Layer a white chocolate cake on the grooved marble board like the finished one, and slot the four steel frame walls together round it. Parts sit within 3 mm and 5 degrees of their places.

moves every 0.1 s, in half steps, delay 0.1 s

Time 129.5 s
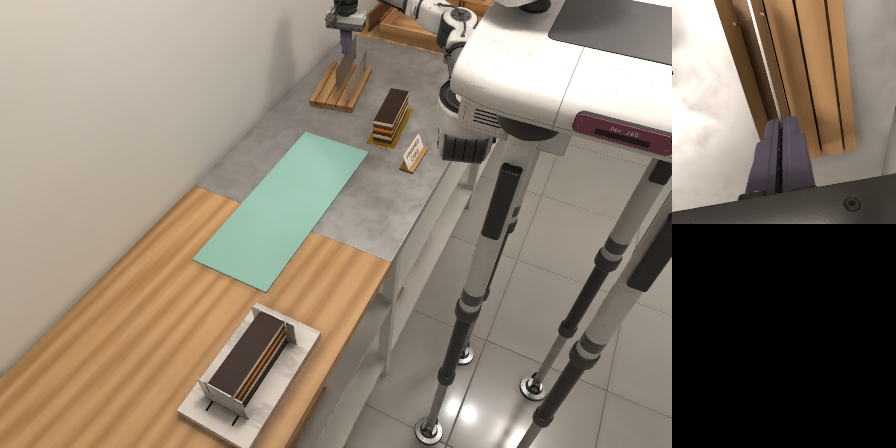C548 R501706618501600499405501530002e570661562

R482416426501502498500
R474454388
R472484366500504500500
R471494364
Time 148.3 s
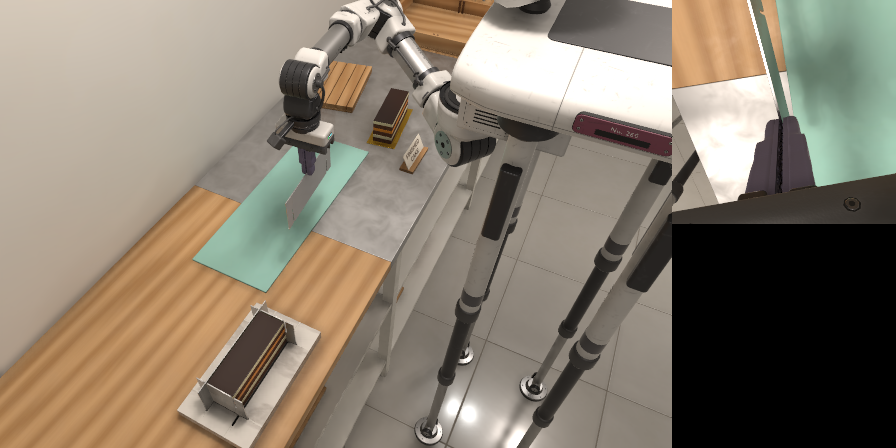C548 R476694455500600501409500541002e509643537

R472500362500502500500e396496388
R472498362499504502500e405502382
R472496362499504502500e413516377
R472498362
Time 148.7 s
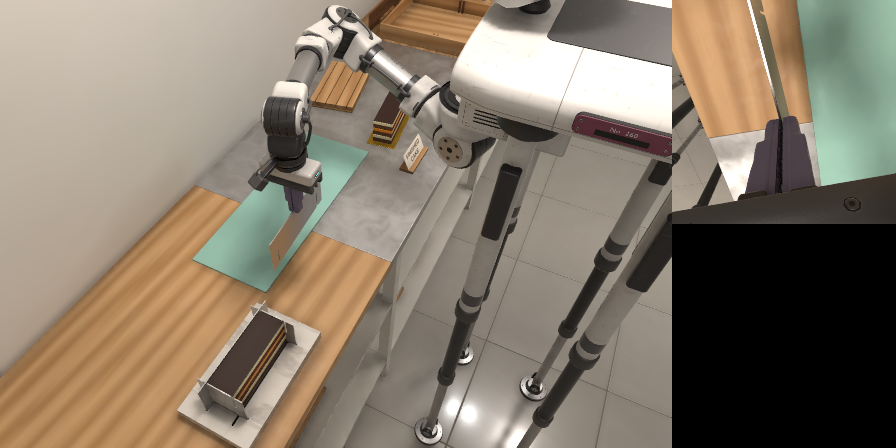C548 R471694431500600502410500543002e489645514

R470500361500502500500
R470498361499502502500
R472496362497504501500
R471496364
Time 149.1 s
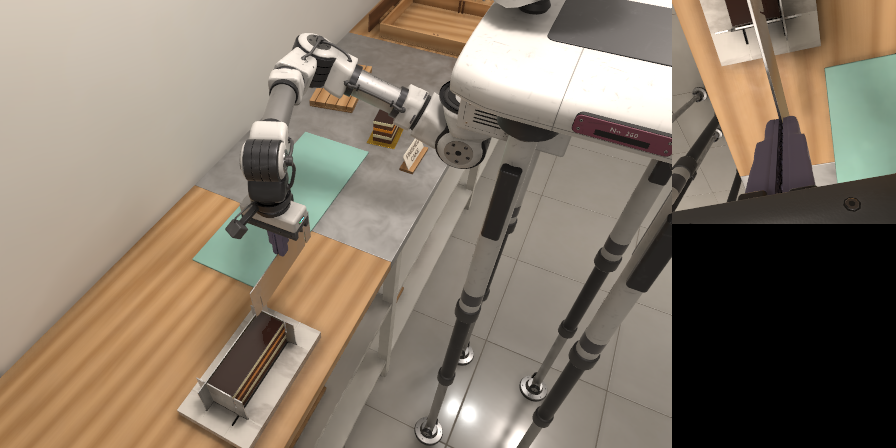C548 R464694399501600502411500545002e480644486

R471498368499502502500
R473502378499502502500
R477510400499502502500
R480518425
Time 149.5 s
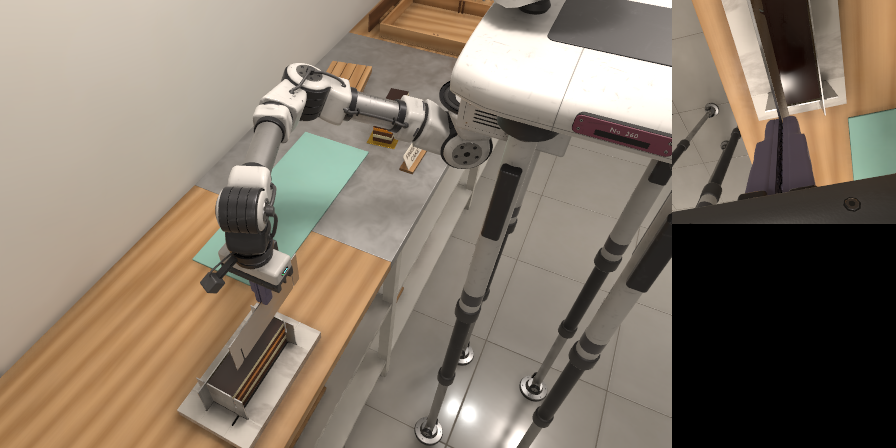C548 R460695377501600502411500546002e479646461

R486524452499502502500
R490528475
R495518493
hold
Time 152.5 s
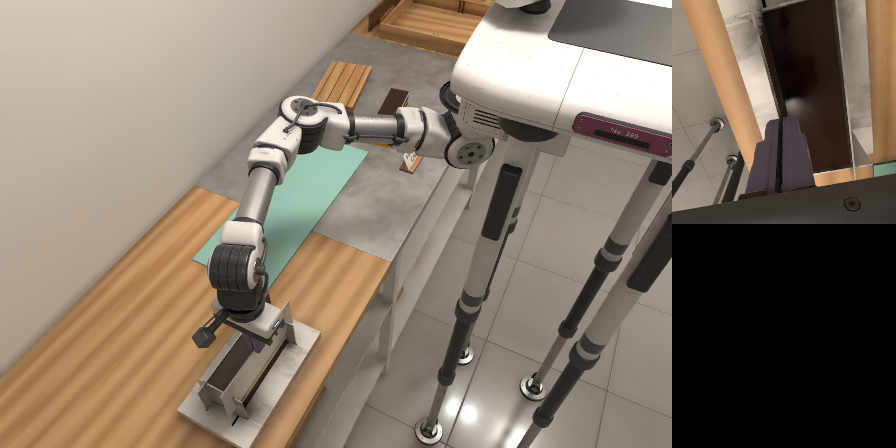C548 R457712368502600501412501547002e477655455

R500510500
R500510500
R500510500
R500510500
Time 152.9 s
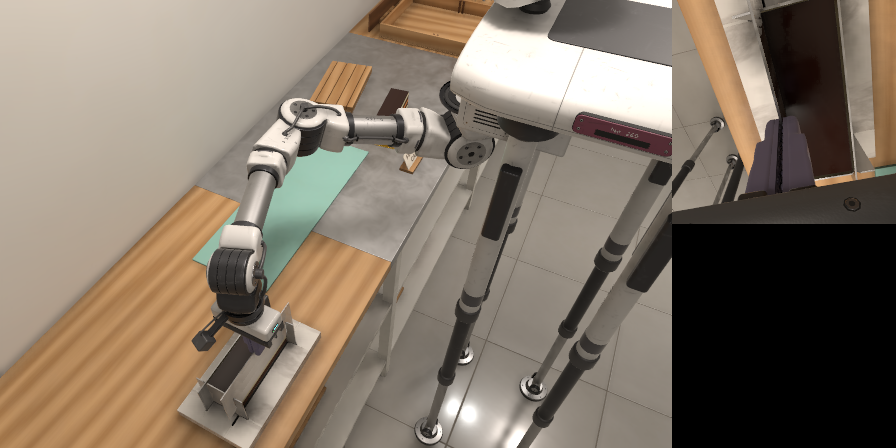C548 R457714368502600501412501547002e476656456

R500510500
R500510500
R502510501
R502510501
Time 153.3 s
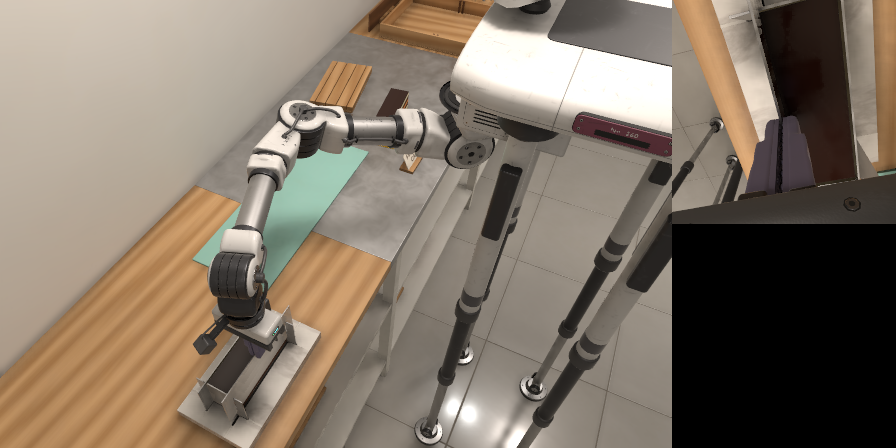C548 R457716368502600501412501547002e476657456

R500510500
R500508500
R500508500
R500508500501500503500
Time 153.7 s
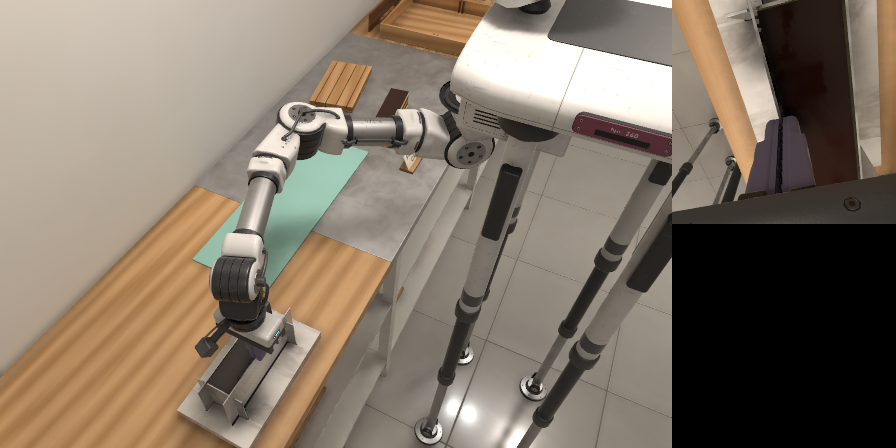C548 R457719368501600501412501547002e476658456

R500510500
R500510500
R500508500
hold
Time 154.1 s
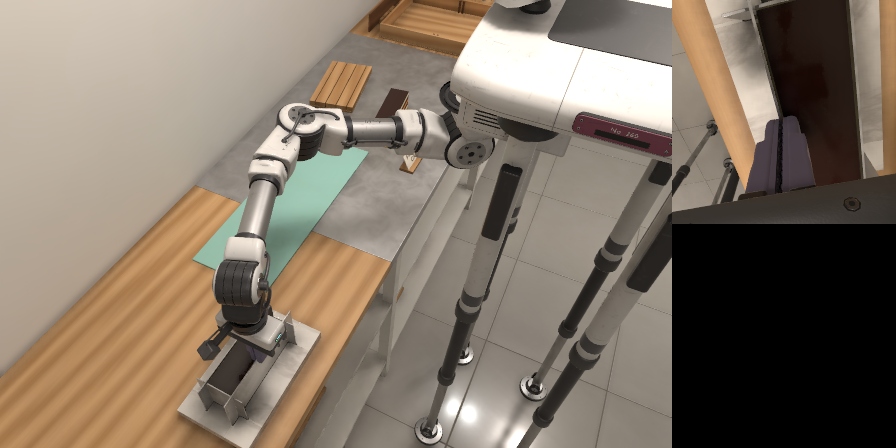C548 R457721368500600501412500547002e476659456

hold
hold
R500500500500500500514
hold
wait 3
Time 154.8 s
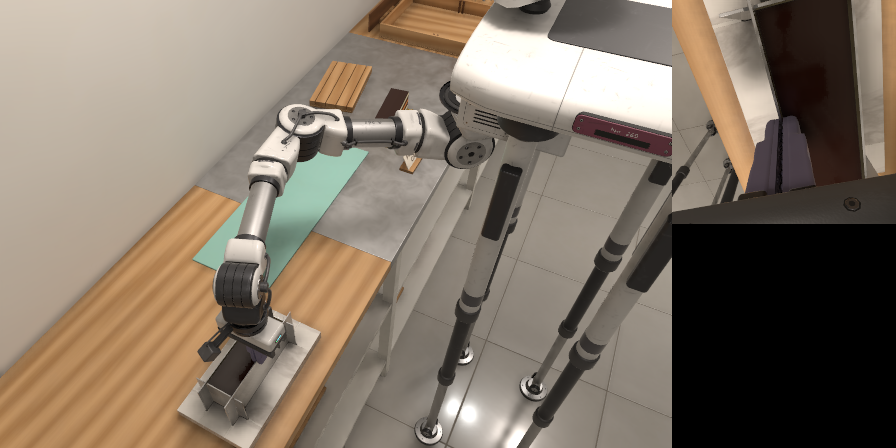C548 R457721368500600501412500547013e476659456

hold
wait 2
R500486500
R500468500500500500540
R502446501500500500540
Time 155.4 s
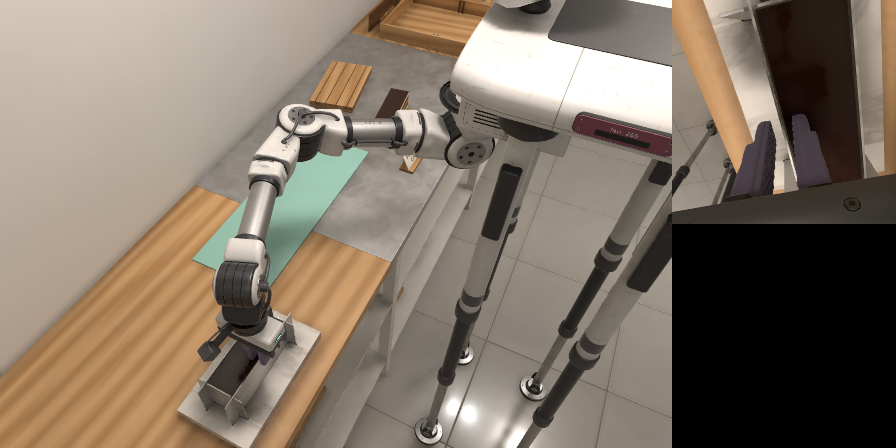C548 R457720368500600501412500547016e476658456

R502430501500500500540
R500416500500500500540
R500412500500500500540
R503428499500500500536
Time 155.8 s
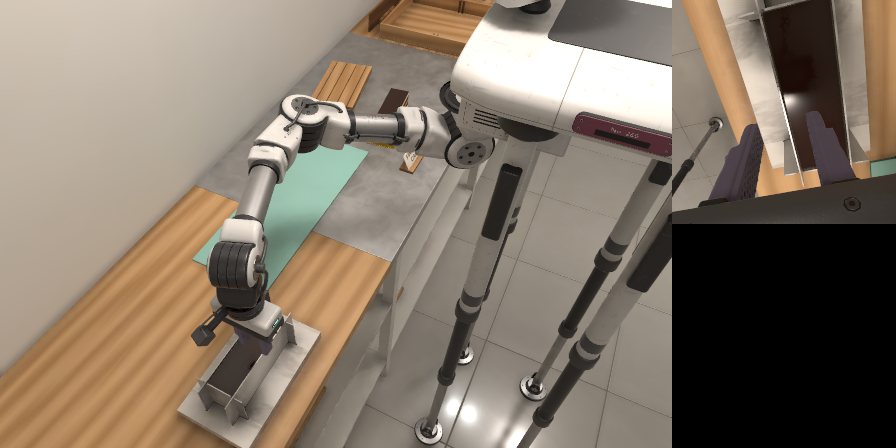C548 R457703368500600501412500547058e478651455

R502452501
R500478500
hold
hold
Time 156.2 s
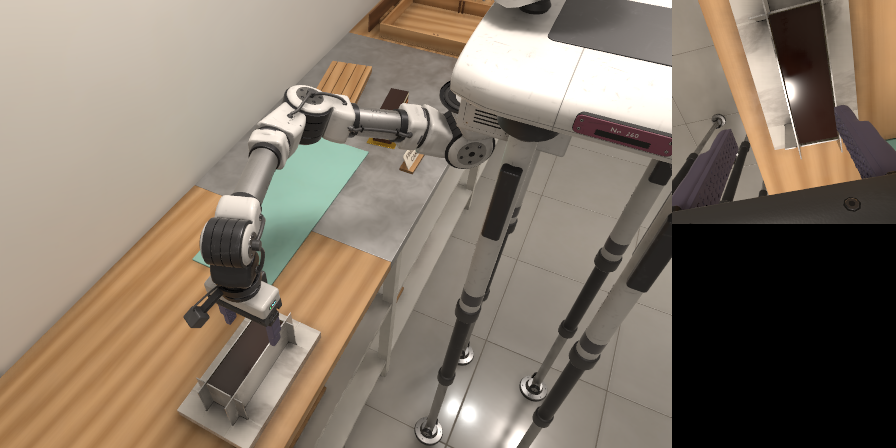C548 R457696368500600501412500547080e479648454

R500500500
hold
hold
hold
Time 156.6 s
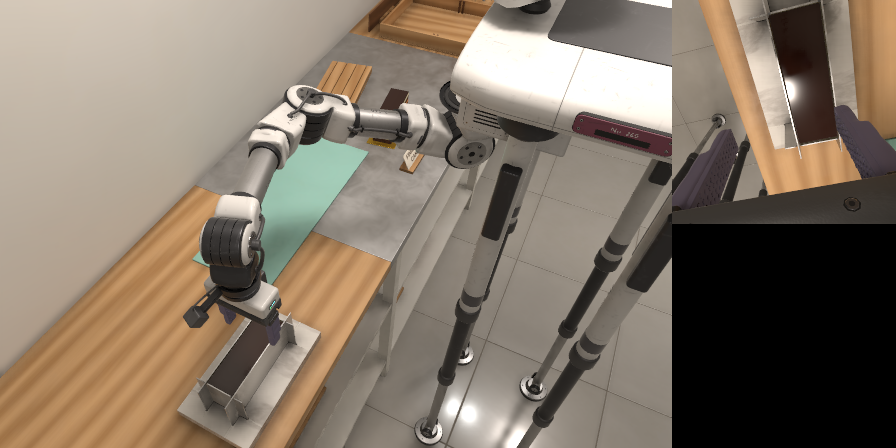C548 R457696368500600501412500547080e479648454

hold
hold
hold
hold
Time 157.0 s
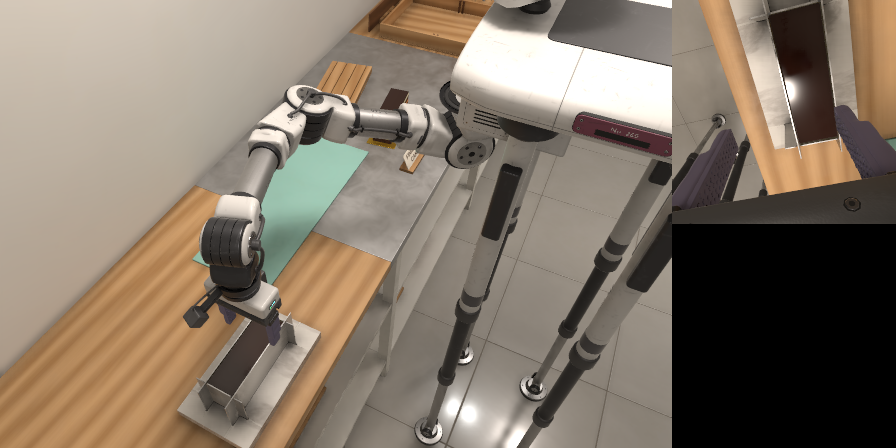C548 R457696368500600501412500547080e479648454

done
